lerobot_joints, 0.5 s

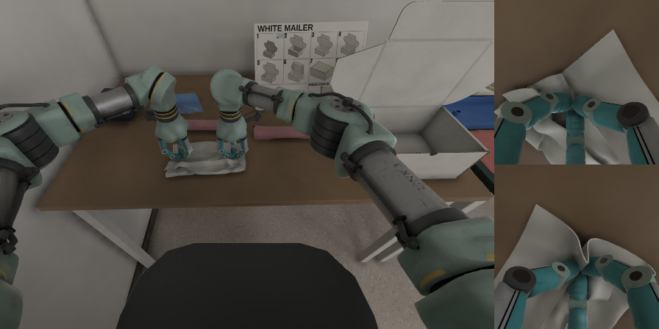R joints 82 -3 -90 52 115 -103 -92, 585 46 15, 0 0 -100, -100 0 0, 4, tips 0 -6 145, 10 8 147, -10 7 147. L joints 81 33 -87 79 -131 105 13, 578 216 22, 0 0 -100, 100 1 0, 4, tips 0 5 145, 9 -8 147, -10 -7 146. Torso joints 307. Base. Head 0 50. Camera 104 2 537, 64 0 -77, 0 -100 0
{"right_j1.pos": 81.9, "right_j2.pos": -3.2, "right_j3.pos": -89.9, "right_j4.pos": 52.3, "right_j5.pos": 115.0, "right_j6.pos": -103.2, "right_j7.pos": -92.1, "right_grip.pos": 3, "right_thumb_x.pos": 0.0, "right_thumb_y.pos": -6.0, "right_thumb_z.pos": 145.2, "right_index_x.pos": 9.8, "right_index_y.pos": 7.5, "right_index_z.pos": 146.7, "right_middle_x.pos": -9.6, "right_middle_y.pos": 7.1, "right_middle_z.pos": 146.5, "left_j1.pos": 80.7, "left_j2.pos": 33.4, "left_j3.pos": -86.6, "left_j4.pos": 79.3, "left_j5.pos": -130.5, "left_j6.pos": 104.7, "left_j7.pos": 13.2, "left_grip.pos": 3, "left_thumb_x.pos": 0.0, "left_thumb_y.pos": 5.2, "left_thumb_z.pos": 144.7, "left_index_x.pos": 9.4, "left_index_y.pos": -7.8, "left_index_z.pos": 146.6, "left_middle_x.pos": -10.0, "left_middle_y.pos": -7.4, "left_middle_z.pos": 146.4, "t1.pos": 306.8, "forward.pos": 0.0, "left.pos": 0.0, "turn_left.pos": 0.0, "pan.pos": 0.0, "tilt.pos": 50.0}

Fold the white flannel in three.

{"right_j1.pos": 81.7, "right_j2.pos": -3.2, "right_j3.pos": -89.9, "right_j4.pos": 52.3, "right_j5.pos": 114.9, "right_j6.pos": -103.0, "right_j7.pos": -92.2, "right_grip.pos": 1, "right_thumb_x.pos": 0.0, "right_thumb_y.pos": -1.3, "right_thumb_z.pos": 142.8, "right_index_x.pos": 10.8, "right_index_y.pos": 5.7, "right_index_z.pos": 146.9, "right_middle_x.pos": -10.2, "right_middle_y.pos": 5.8, "right_middle_z.pos": 146.7, "left_j1.pos": 80.7, "left_j2.pos": 33.4, "left_j3.pos": -86.6, "left_j4.pos": 79.2, "left_j5.pos": -130.5, "left_j6.pos": 104.7, "left_j7.pos": 13.2, "left_grip.pos": 9, "left_thumb_x.pos": 0.0, "left_thumb_y.pos": 21.4, "left_thumb_z.pos": 144.8, "left_index_x.pos": 10.5, "left_index_y.pos": -6.4, "left_index_z.pos": 146.8, "left_middle_x.pos": -10.6, "left_middle_y.pos": -5.9, "left_middle_z.pos": 146.3, "t1.pos": 306.7, "forward.pos": -0.1, "left.pos": 0.0, "turn_left.pos": 0.0, "pan.pos": 0.0, "tilt.pos": 50.0}
